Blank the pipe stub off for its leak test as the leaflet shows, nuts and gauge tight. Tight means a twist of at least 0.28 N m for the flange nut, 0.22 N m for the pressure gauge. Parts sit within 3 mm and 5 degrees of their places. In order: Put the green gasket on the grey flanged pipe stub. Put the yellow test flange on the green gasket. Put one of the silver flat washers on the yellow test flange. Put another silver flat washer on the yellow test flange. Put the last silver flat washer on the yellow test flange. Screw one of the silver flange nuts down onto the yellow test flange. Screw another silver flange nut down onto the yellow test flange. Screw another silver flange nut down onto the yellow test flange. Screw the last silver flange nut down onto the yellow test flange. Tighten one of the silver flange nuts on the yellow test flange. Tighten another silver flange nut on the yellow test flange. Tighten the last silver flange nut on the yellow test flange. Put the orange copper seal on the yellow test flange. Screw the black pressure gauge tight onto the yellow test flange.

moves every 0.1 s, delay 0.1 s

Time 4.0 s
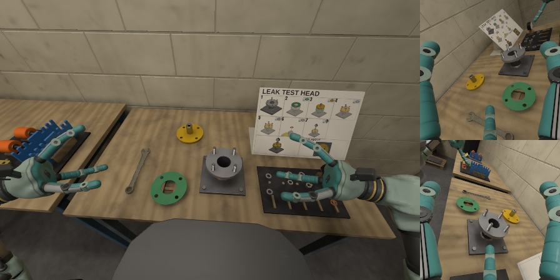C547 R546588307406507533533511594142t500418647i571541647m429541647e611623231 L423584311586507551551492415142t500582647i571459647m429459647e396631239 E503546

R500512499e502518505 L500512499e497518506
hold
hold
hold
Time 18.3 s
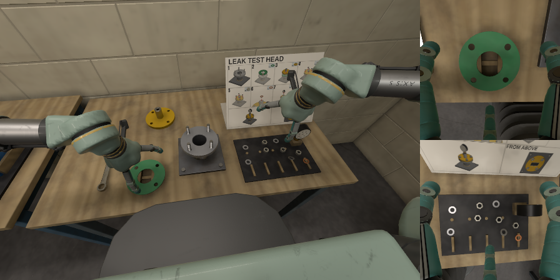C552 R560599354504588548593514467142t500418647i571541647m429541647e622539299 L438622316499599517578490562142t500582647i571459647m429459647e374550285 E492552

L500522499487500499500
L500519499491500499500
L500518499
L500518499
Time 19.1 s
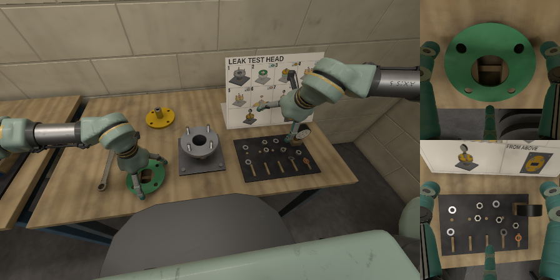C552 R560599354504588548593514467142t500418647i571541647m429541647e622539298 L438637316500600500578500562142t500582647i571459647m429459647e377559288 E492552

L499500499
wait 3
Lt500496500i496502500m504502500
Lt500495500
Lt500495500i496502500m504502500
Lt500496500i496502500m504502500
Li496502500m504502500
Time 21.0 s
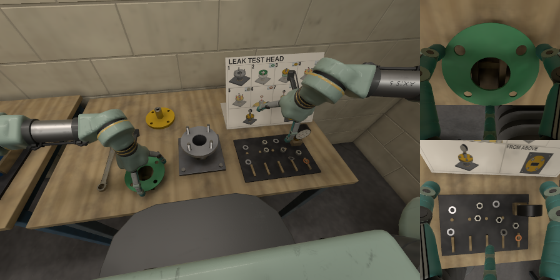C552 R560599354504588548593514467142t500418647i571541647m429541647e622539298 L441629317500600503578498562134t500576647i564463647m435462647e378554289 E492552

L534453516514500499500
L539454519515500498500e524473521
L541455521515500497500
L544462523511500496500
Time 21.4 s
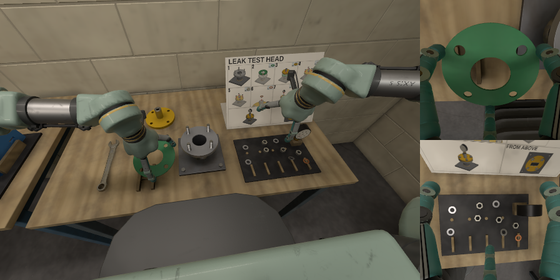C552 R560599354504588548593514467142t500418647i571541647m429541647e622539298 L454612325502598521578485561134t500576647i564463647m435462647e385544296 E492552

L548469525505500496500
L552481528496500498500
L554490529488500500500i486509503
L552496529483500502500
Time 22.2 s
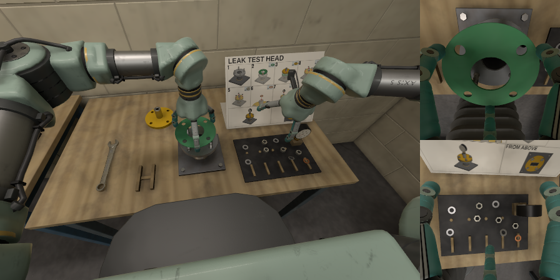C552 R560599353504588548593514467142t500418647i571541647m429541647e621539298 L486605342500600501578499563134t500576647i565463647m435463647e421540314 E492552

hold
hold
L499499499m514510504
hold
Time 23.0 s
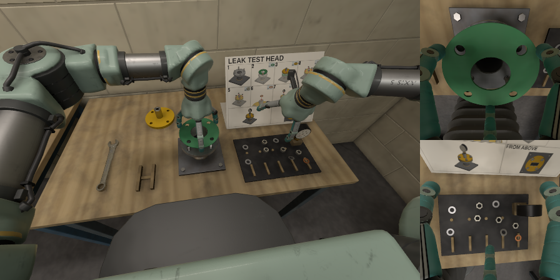C552 R560599354504588548593514467142t500418647i571541647m429541647e622539298 L487607343500600500578500563134t500576647i564463647m435463648e423541314 E492552

L498502499
L499503499
L499504499
L499505499
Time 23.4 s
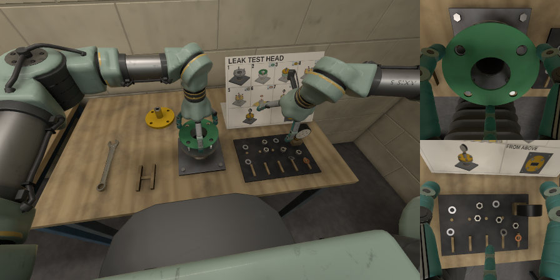C552 R560599353504588548593514467142t500418647i571541647m429541647e622539298 L487609343500600500578500562134t500576647i564463647m435463648e423542314 E492552

L499505498
L499505498
L499505498
L499505499
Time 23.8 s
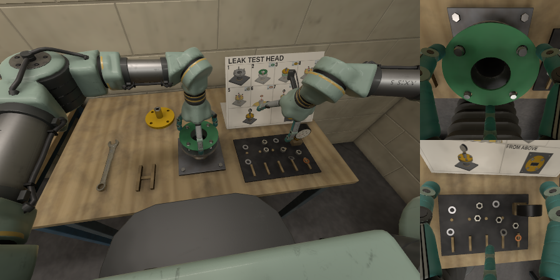C552 R560599353504588548593514467142t500418647i571541647m429541647e622539298 L487611343500600500578500562134t500576647i564463647m435463648e423543315 E492552

L499505499
L499505499
L500505499
L500505499
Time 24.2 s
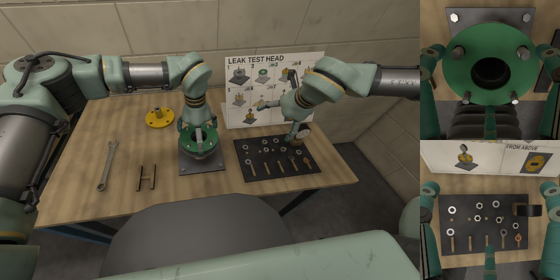C552 R560599353504588548593514467142t500418647i571541647m429541647e622539298 L487613343500600500578500562134t500576647i564463647m435463648e423545315 E492552

L499506498
L499506498
L499506498
L499505499
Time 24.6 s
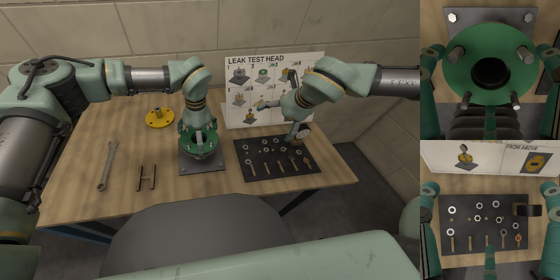C552 R560599354504588548593514467142t500418647i571541647m429541647e622539298 L487616343500600500578500562135t500576647i564463647m435463648e423546315 E492552

L499505499
L499504499
hold
L499498499
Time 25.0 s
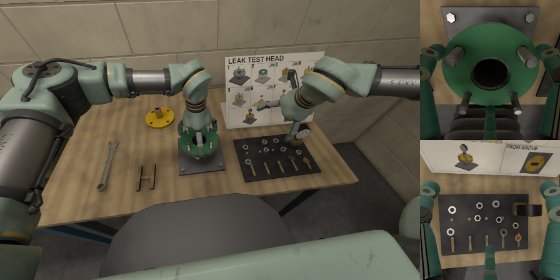C552 R560599354504588548593514467142t500418647i571541647m429541647e622539298 L487617343500600500578500562135t500576647i565463647m434463648e423547315 E492552

hold
hold
hold
hold
hold
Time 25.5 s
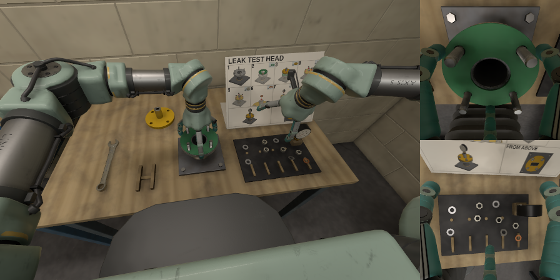C552 R560599354504588548593514467142t500418647i571541647m429541647e622539298 L487617343500600500578500562136t500576647i565463647m434462647e423547315 E492552

Lt500494502i493505502m508505502
Lt500499500i499500500m501500500
Lt500501500i501499500m499499500
Lt500502500i502499500m498499500
Lt500504500i503499501m498499501
Li503499501
Lt500503500i502499500m499499500
Li501499500
Li501499499m499499499
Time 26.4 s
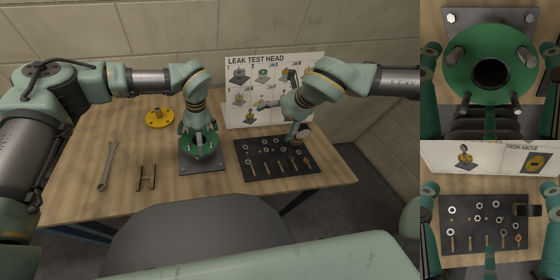C552 R560599354504588548593514467142t500418647i571541647m429541647e622539298 L487617343500600500578500562142t500582647i570460647m430460647e423547315 E492552

hold
Li501499499
Lm499499500
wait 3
L499486499
L498473499
L494459503502497499500
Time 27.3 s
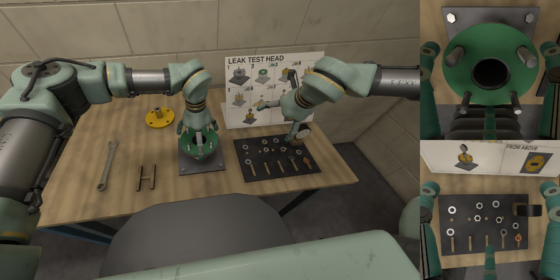C552 R560599353504588548593514467142t500418647i571541647m429541647e622539298 L487615343500600500578500562142t500582647i571459647m429459647e423544315 E492552

L487456508504493498500
L477466516507488497500
L468481522509485496500
L464494526511482495500
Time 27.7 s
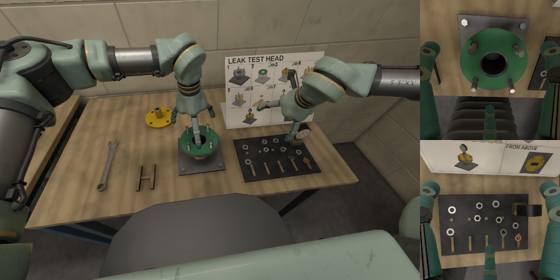C552 R560599354504588548593514467142t500418647i571541647m429541647e622539298 L481602348502600506572494569142t500582647i571459647m429459647e415538312 E492552

L462498527511481495500
L463499527511481495500
L463499527511481495500
L464499527512481495500
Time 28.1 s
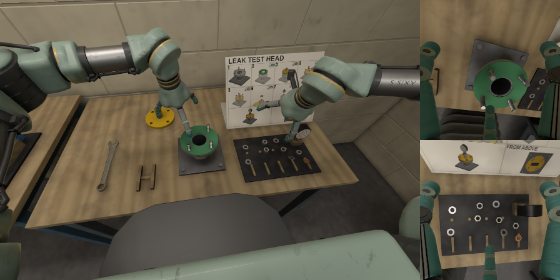C552 R560599354504588548593514467142t500418647i571541647m429541647e622539298 L468601358505598521553480583142t500582647i571459646m429459647e404540308 E492552

L464499527512481495500
L464499526512482495500
L463502526512482495500
L463508527511482495500
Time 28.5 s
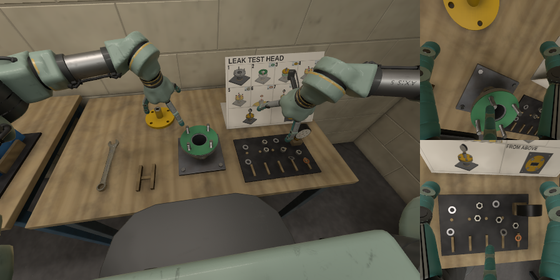C552 R560599354504588548593514467142t500418647i571541647m429541647e622539298 L457601368505594534533466588142t500582647i571459646m429459647e398543305 E492552

L464515527511481495500
L466526526511482495500
L469534523511484495500
L474534518509487496500
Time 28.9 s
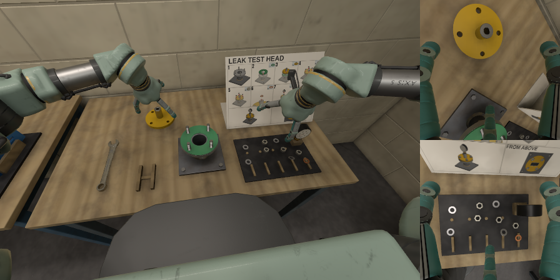C552 R560599354504588548593514467142t500418647i571541647m429541647e622539298 L444606378501588547510453588142t500582647i571459646m429459647e392551302 E492552

L481527513506490497500
L489515507504494499500
L495506502
hold
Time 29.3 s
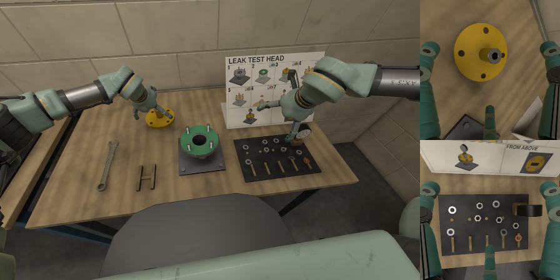C552 R560599353504588548593514467142t500418647i571541647m429541647e622539298 L436617385497584555496445584142t500582647i571459646m429459647e391560300 E492552

L500499498
hold
L500500499499500500500
L500503499495500499500
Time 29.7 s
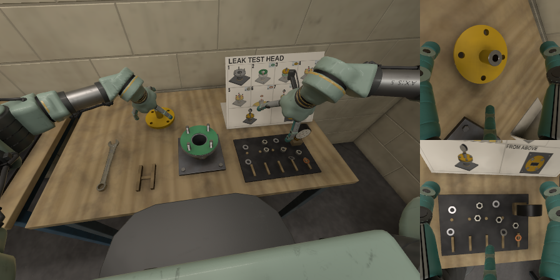C552 R560599354504588548593514467142t500418647i571541647m429541647e622539298 L436617385497584555496445583142t500582647i571459646m429459647e391561300 E492552

L500507500490500499500
L500512500484500499500
L500515501481500500500
L500515500480500499500
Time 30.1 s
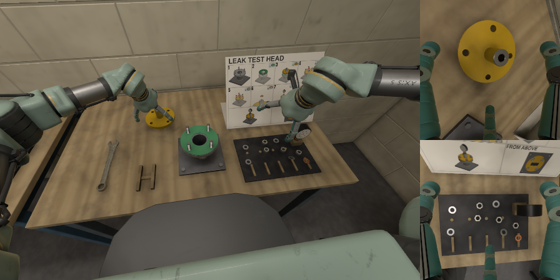C552 R560599354504588548593514467142t500418647i571541647m429541647e622539298 L436622385498592540495460592142t500582647i571459646m429459647e396560304 E492552

L500514500481501499500
L500514499485501499500
L500514499490500500500
L500515499
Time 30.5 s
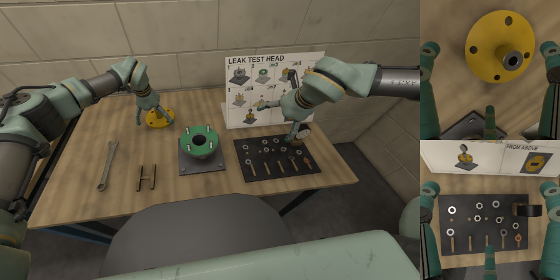C552 R560599353504588548593514467142t500418647i571541647m429541647e622539298 L436628384499598520495480598142t500582647i571459646m429459647e406560309 E492552

L500516499498500500500
L500518498
L499518498
L499512498
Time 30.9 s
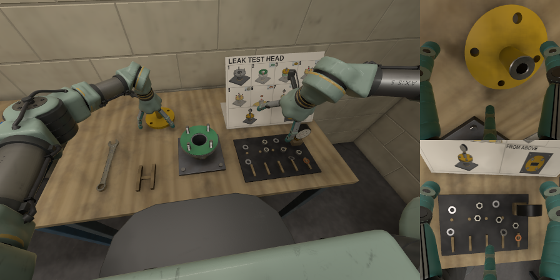C552 R560599353504588548593514467142t500418647i571541647m429541647e622539298 L436635384499598518496482598142t500582647i571459646m429459647e409564309 E492552

hold
hold
hold
hold
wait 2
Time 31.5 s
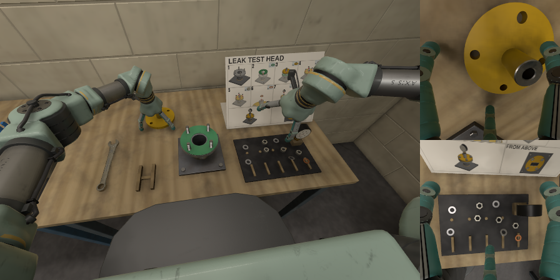C552 R560599353504588548593514467142t500418647i571541647m429541647e622539298 L436636384499598519496481598142t500582647i571459646m429459647e409565309 E492552

L498498498
hold
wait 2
L500498493499500500500
L500497487498499500500
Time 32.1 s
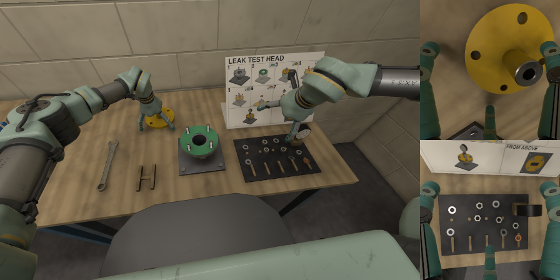C552 R560599353504588548593514467142t500418647i571541647m429541647e622539298 L436636384499598519496481598142t500582647i571459646m429459647e408565309 E492552

L500497482497499500500
L500497481497500500500t500499500
L500498477496500499500
L500497474496500499500t500493503
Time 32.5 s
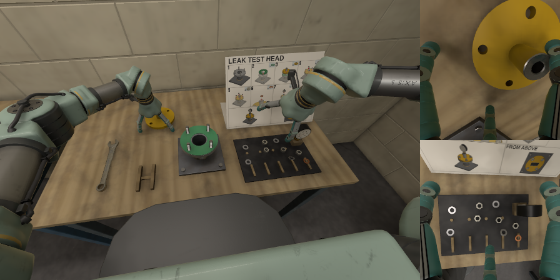C552 R560599353504588548593514467142t500418647i571541647m429541647e622539298 L436635379499599515495484599142t500587645i571459646m429459647e404563307 E492552

L500496473495500499500t500492503
L501496473495500500500t500492503
L501496474495500500500t500492503
L501497475496500500500t500493503
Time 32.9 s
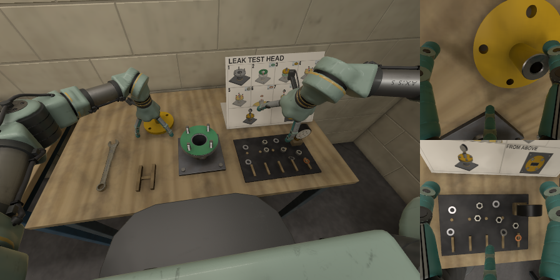C552 R560599353504588548593514467142t500418647i571541647m429541647e622539298 L437634372500599511495489599142t500584645i571459646m429459647e400562305 E492552

L501497477496500500500t500493503
L501498479
L500498481497500499500
L500498484497500499500t500494502
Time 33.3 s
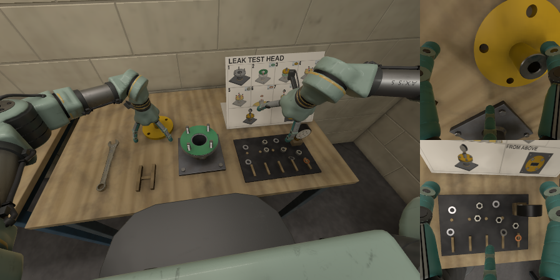C552 R560599353504588548593514467142t500418647i571541647m429541647e622539298 L437633363499600506495493600142t500582646i571459646m429459647e396561303 E492552

L500497494
L500496505498501500500
L499496511499506500500
L499497511500512500500t500498501
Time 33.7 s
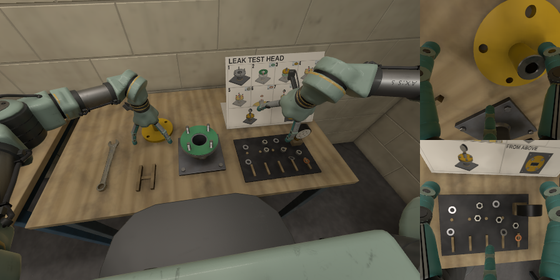C552 R560599353504588548593514467142t500418647i571541647m429541647e622539298 L437632363500600503496497600142t500577648i571459646m429459647e397560304 E492552

L499498509500517500500t500504499
L499498508500519500500t500505498
L499498507499521501500
L499499507499521501500t500502499
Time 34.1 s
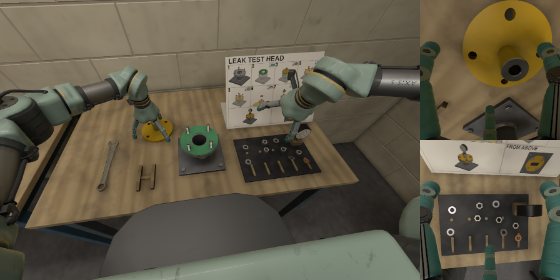C552 R560599353504588548593514467142t500418647i571541647m429541647e622539298 L437632366500600503513497599142t500580647i571459646m429459647e399559305 E492552

L499499507500521501500
L499498508500520500500
L499498507500521500500
L499498507499521500500
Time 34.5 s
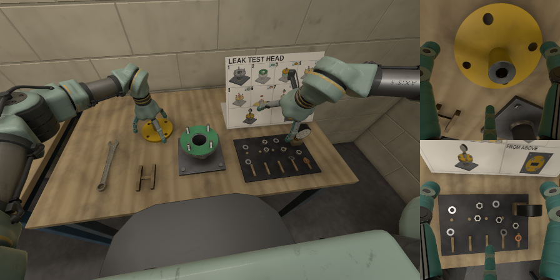C552 R560599353504588548593514467142t500418647i571541647m429541647e622539298 L437632370500600502542498591142t500582646i571459646m429459647e404558308 E492552

L500499507499521500500
L500499507499520500500
L499499507500519500500
L499499506500518500500
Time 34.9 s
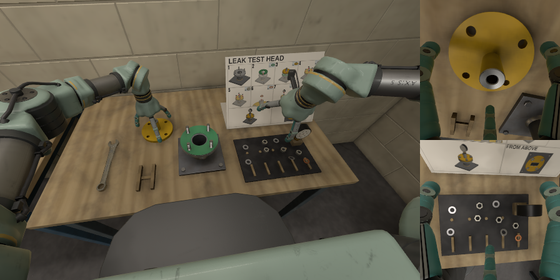C552 R560599353504588548593514467142t500418647i571541647m429541647e622539298 L437632373500600500564500577142t500582646i571459646m429459647e408557310 E492552

L499498505500515500500
L499498503500512500500
L499498501500507501500
L499499499
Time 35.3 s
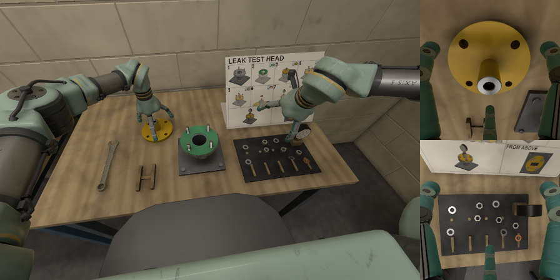C552 R560599353504588548593514467142t500418647i571541647m429541647e622539298 L437632375500600500577500563142t500582646i571459646m429459647e410557311 E492552

hold
hold
L499507497500498499500
L498515497
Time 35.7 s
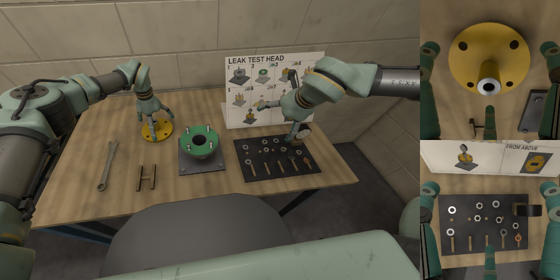C552 R560599353504588548593514467142t500418647i571541647m429541647e622539298 L437632375500600500578500563142t500582646i571459646m429459647e410557311 E492552

L498520496500498500500
L499517498
L500511498501499500500
hold
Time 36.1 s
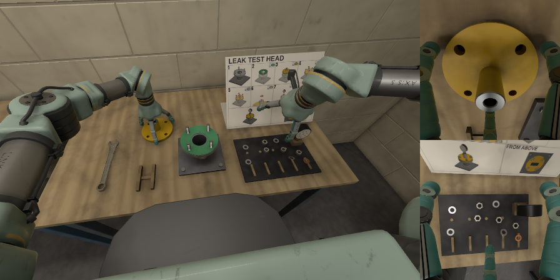C552 R560599353504588548593514467142t500418647i571541647m429541647e622539298 L437639374500600500577500564142t500582646i571459646m429459647e411562311 E492552

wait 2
Lt500495500i496502500m504502500
Lt500494500i495503500
Lt500495500
Lt500496500m503502499
Lt500502500i501500500m503502499
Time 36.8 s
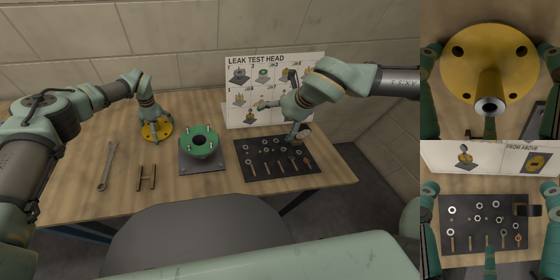C552 R560599353504588548593514467142t500418647i571541647m429541647e622539298 L436639375500600500576500564139t500577646i567461646m433461647e411562310 E492552

Lt500500501i498502501m501500501
Lt500489503i483510504m514508504
Lt500475504i467519504m531518505
Lt500467502i457525500m542524501
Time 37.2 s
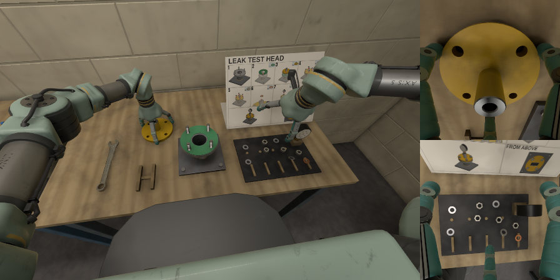C552 R560599353504588548593514467142t500418647i571541647m429541647e622539298 L436639375500600500576500564134t500575647i565463647m435463647e411562310 E492552

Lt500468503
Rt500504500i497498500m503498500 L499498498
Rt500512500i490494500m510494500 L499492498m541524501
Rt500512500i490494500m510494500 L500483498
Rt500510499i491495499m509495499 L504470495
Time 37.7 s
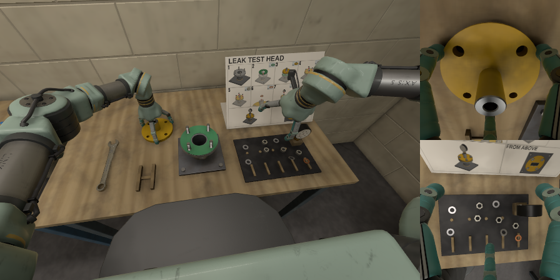C552 R560599353504588548593514467127t500429647i562536647m438536647e622539297 L436639374500600500576500564133t500575648i564463647m436463648e410561310 E492552

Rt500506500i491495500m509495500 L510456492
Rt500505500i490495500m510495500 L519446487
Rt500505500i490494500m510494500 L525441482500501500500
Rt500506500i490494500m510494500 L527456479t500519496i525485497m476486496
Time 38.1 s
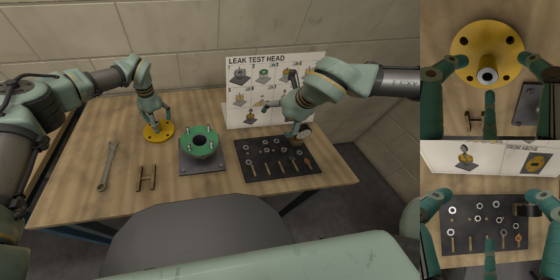C552 R560599353504588548593514467104t500437647i551529647m449529647e622539298 L442622371500600501577499564057t500545650i527485648m472484649e407550310 E492552

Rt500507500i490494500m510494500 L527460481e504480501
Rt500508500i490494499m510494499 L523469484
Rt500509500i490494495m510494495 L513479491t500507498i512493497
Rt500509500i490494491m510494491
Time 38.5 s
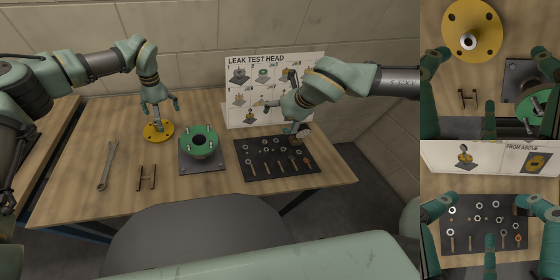C552 R560599354504588548593514467079t500446647i538522645m462522645e622539298 L451610366500600500577500564126t500571647i561465647m439465647e407543309 E492552

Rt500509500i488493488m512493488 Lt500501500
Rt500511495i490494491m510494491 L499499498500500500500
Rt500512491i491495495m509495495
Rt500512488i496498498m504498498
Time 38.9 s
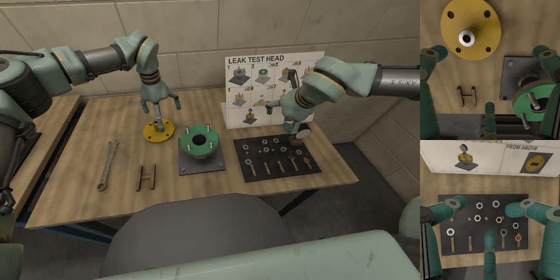C552 R560599353504588548593514467049t500460642i525514634m475514634e622539298 L451609366500600500577500564128t500572647i562464647m438464647e408543310 E492552

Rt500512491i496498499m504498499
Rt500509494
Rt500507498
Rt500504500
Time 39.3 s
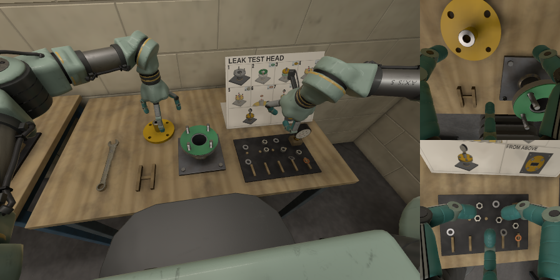C552 R560599353504588548593514467035t500473633i522512633m478512633e622539298 L451609366500600500577500564128t500572647i562464647m438464647e408543310 E492552

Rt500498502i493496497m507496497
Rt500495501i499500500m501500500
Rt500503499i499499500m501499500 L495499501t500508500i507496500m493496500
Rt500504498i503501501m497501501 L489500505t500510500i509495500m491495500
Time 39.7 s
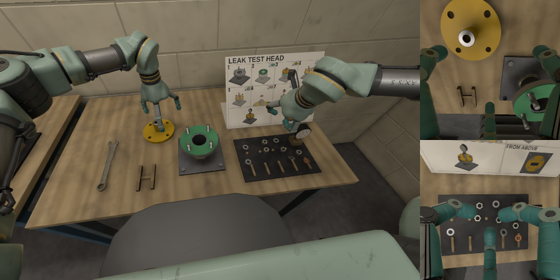C552 R560599353504588548593514467032t500472634i519511632m481511632e622539298 L451609366500600500577500564133t500575647i564463647m436463647e408543310 E492552

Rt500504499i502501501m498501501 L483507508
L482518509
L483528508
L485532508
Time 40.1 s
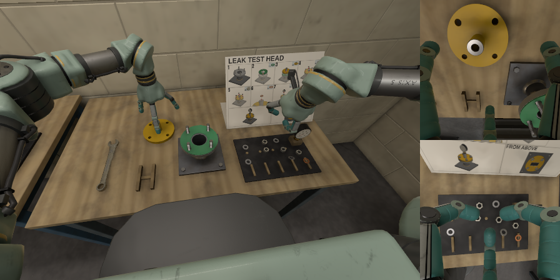C552 R560599353504588548593514467032t500476633i521512633m479512633e622539298 L445615369500600500577500564142t500583647i571459646m429459647e407547310 E492552

L486533507500499500500
L486532507
L487533506
L490534504
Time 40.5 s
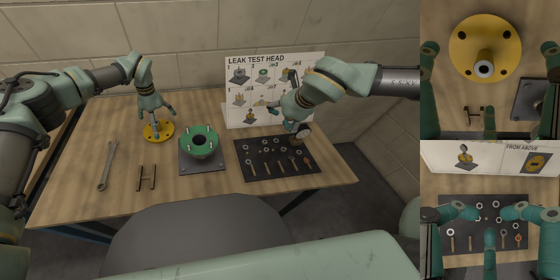C552 R560599353504588548593514467032t500476633i521512633m479512633e622539298 L440628372500600499576500565142t500583647i571459646m429459647e409555310 E492552

L494532502
L498527500
L499518499
hold
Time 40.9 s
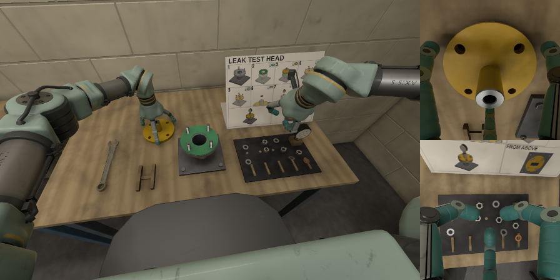C552 R560599353504588548593514467032t500476633i521512633m479512633e622539298 L439639373500600499576500564142t500582647i571459646m429459647e411562310 E492552

L499501498
hold
L499499498
hold
Lt500495500i495502500m504503500
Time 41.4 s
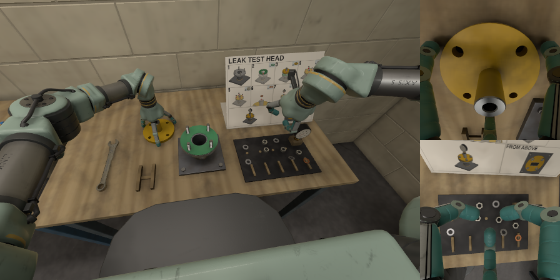C552 R560599353504588548593514467032t500476633i521512633m479512633e622539298 L439639373500600500576500564142t500582647i571459646m429459647e411562310 E492552

hold
Lt500495500i496502500m504502500
Lt500496500i496502500m504502500
Li496503500m500499500
Lt500490503i485509504m515509504
Lt500477504i469518504m532519504
Lt500466503i455526500m546527500
